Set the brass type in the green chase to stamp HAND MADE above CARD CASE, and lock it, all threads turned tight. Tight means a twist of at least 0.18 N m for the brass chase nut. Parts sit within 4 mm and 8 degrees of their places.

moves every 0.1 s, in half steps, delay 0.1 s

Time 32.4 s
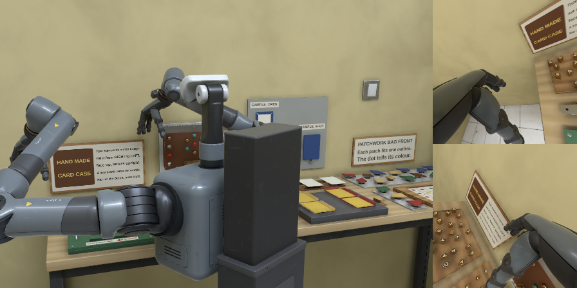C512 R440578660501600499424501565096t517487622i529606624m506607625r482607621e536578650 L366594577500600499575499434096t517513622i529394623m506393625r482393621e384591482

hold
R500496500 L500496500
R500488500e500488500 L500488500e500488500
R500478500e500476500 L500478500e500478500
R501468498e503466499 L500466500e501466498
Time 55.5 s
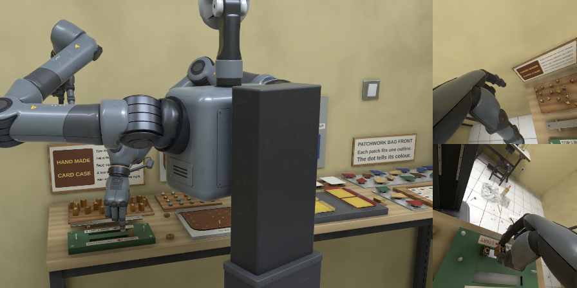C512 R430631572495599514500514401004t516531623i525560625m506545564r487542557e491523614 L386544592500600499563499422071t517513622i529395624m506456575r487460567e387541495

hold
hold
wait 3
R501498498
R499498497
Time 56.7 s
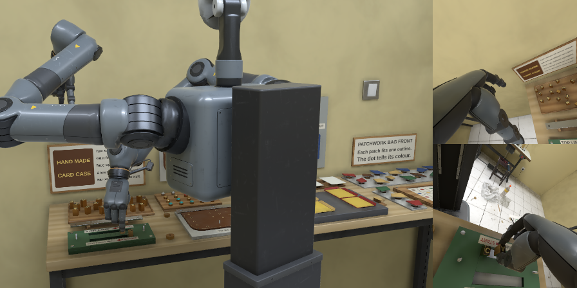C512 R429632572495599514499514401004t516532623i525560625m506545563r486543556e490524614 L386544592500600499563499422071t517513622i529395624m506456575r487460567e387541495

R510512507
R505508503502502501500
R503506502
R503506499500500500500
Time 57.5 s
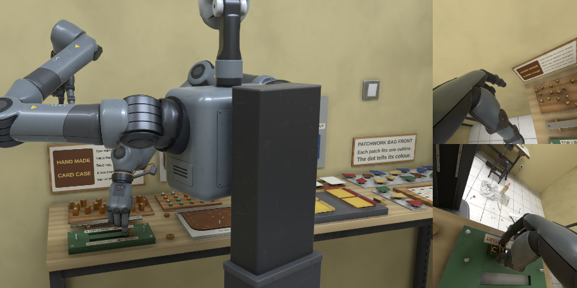C512 R431635573495599514496514401004t516532623i525560625m506545563r486543556e491525615 L386544592500600499563499422071t517513622i529395624m506456575r487460567e387541495

R500504500494500498500
R499504504486500496500
R500506507483500494500
R500506507483500494500
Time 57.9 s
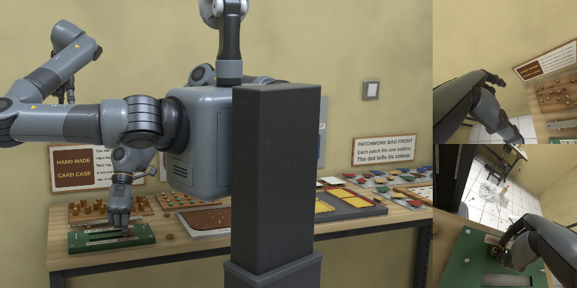C512 R431636573497600508497508400004t516532623i525560625m506545563r486543556e492530617 L386544592500600499563499422071t517513622i529395624m506456575r487460567e387541495

R501504506488500497500
R502502504492500497500
hold
Rt502507498i499493498
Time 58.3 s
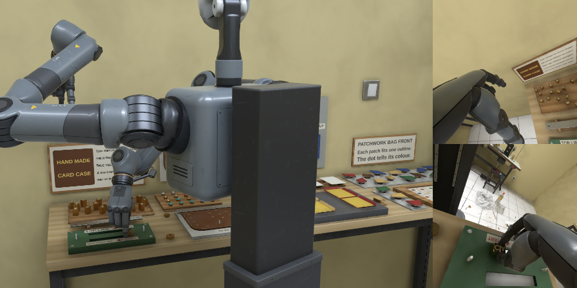C512 R432637574500600500497500400004t516532623i525560625m506545563r486543556e493534618 L386544592500600499563499422071t517513622i529395624m506456575r487460567e387541495

R500498500t501502499i500498499
R500496500t500499500i500501500
R500488500t500499500i500501500
R499478502500502500500t500498500i500501500
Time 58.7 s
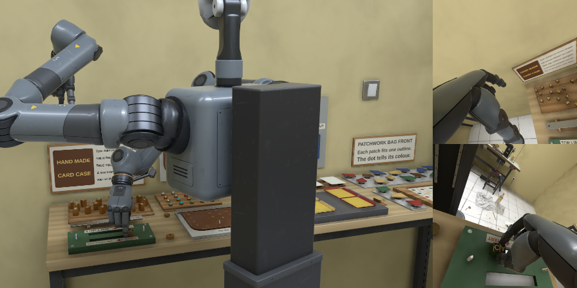C512 R432637574500600500497500400006t516530623i525562625m506545563r486543556e493533618 L386544592500600499563499422071t517513622i529395624m506456575r487460567e387541495

R493466514500504500500t500498500i500502500
R484460532500510500500t500497500i500504500
R468468556500520500500m500499504r500499503
R455482576500530500500i500503500m500499507r500499505e511502509
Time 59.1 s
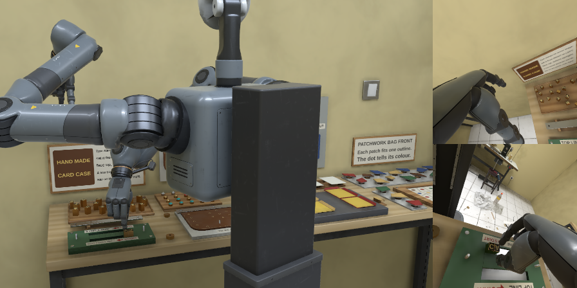C512 R429629579500600500491500400011t516528623i525565625m506545563r486543556e496529620 L386543591500600499563499422071t517513622i529395624m506456575r487460567e387541495

R449494589500538500500t501499500m500499507r500499505e509510508
R448498595499546502500m500500506r500499505e508516510
R448500595499550502500m500500505r500499505
R448500595500552500500r500499504
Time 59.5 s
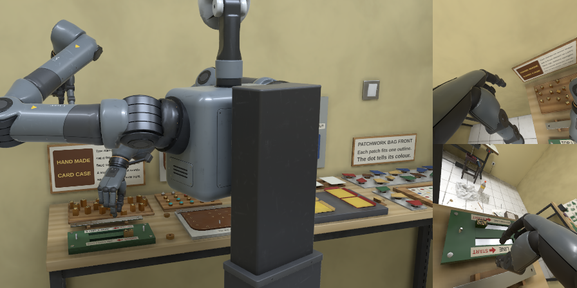C512 R418628598500600499462499408012t517527623i525567625m506543572r487541563e497532622 L386544592500600499563499422071t517513622i529395624m506456575r487460567e387541495

R447500592500552500500r500499503
R447500592502550501500
R448502590502544501500
R452504585502538501500e492566490
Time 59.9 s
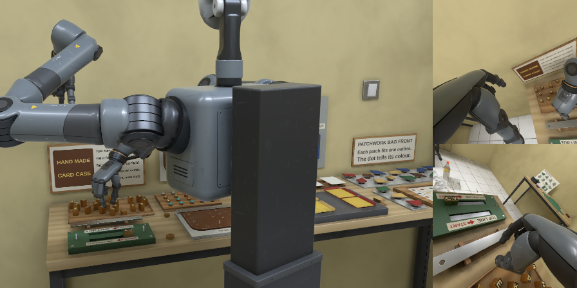C512 R407628618500600499431499428012t517526623i525567625m506543574r487540566e496539621 L386544592500600499563499422071t517513622i529395624m506456575r487460567e387541495

R459510571502530501500
R469518559500522500500
R480520535500512500500
R490518515
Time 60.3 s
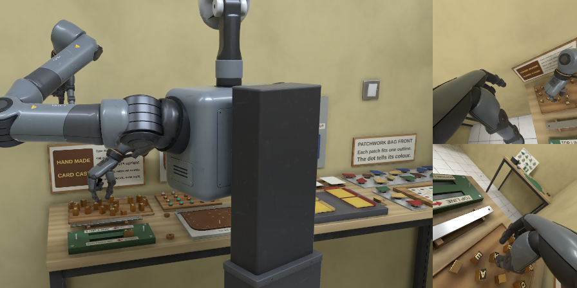C512 R399630633500600499418499443012t517526623i525567625m506543574r487540567e492556615 L386544592500600499563499422071t517513622i529395624m506456575r487460567e387541495

hold
R498502499502500501500
hold
hold
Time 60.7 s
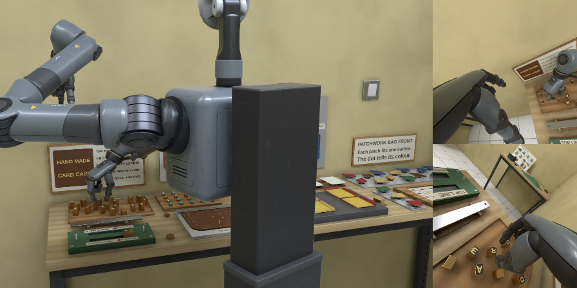C512 R398632633500600499417499444012t517526623i525567625m506543574r487540567e491559613 L386544592500600499563499422071t517513622i529395624m506456575r487460567e387541495

R504508498
R504514493
R504520493
R503524495
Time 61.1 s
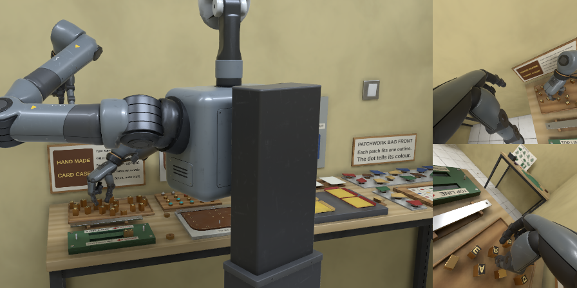C512 R399634633500600499417499444012t517526623i525567625m506543574r487540567e492559613 L386544592500600499563499422071t517513622i529395624m506456575r487460567e387541495

R504524498
R501518498502498501500t500502500i500497500e498532482
R500510500t500504500i500495500e499530480
R500506500i500495500e499522483
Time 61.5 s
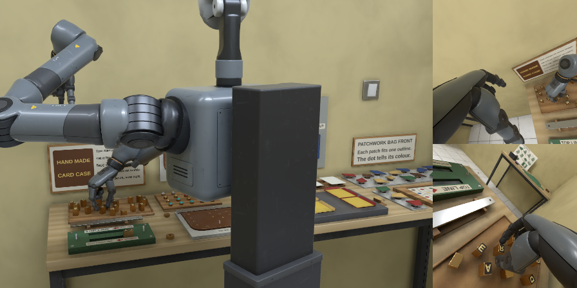C512 R399639632499600500418499443010t517527623i525565625m506543574r487540567e491565610 L386544592500600499563499422071t517513622i529395624m506456575r487460567e387541495

R500502500t500503500i500495500
Rt500503500
Rt500499500i500498499
Rt501503499i500495498r500500499
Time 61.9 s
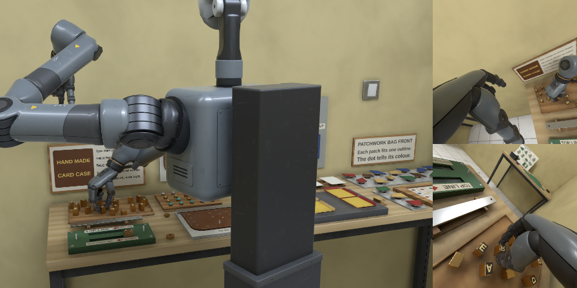C512 R399639632499600500418499443006t517530623i525561625m506543574r487540567e491567609 L386544592500600499563499422071t517513622i529395624m506456575r487460567e387541495

Rt501508498i499492497m500500497r500500497
R502498501t501510497i499491497
R503492499498500499500m500500497r500500497
R501480498i499491497m500500497r500500497e510478521
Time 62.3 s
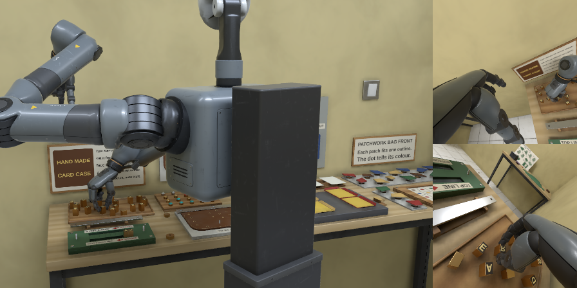C512 R399639632499600500418499443004t516531623i525560624m506543572r487540564e491566609 L386544592500600499563499422071t517513622i529395624m506456575r487460567e387541495

R502458494502498501500m500500497r500500497e524450551
R503436485503494502500m500500497r500500497
R516438458502484501500
R534460426502474497500m500500497r500501497
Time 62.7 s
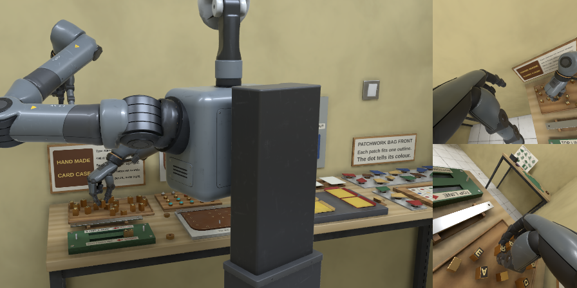C512 R400630630499600501419500441004t516531623i525560624m506543568r487540560e497553621 L386544592500600499563499422071t517513622i529395624m506456575r487460567e387541495

R540478409505462496500
R543492401505454496500
R545500398505450496500t502508498m500501498r500501499
R547502399507448497500
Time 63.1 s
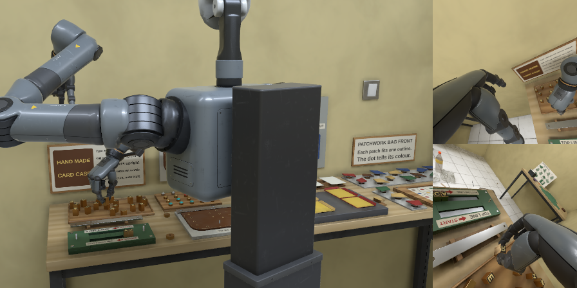C512 R409626611500600505440504420004t516531623i525560624m506543566r487541558e501544625 L386544592500600499563499422071t517513622i529395624m506456575r487460567e387541495

R548502400508448498500
R547502399508448498500
R544502402507452497500
R543504409506458499500
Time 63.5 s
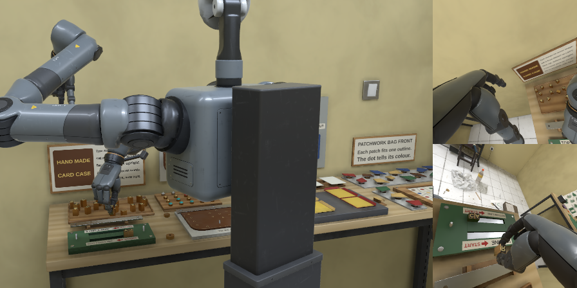C512 R418626590498599511474510404004t516531623i525560624m506544564r487542557e499539624 L386544592500600499563499422071t517513622i529395624m506456575r487460567e387541495

R539510422506466499500
R533516435503474499500
R522522455503484499500
R512524474500490500500
